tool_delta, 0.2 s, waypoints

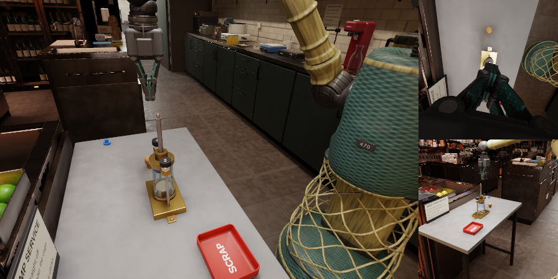R -146 185 578, 0 100 0, 98 0 20, 0. Base. Camera 496, 1 48 87, 100 -3 0

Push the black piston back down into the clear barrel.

R428518511500500498501 B500500501
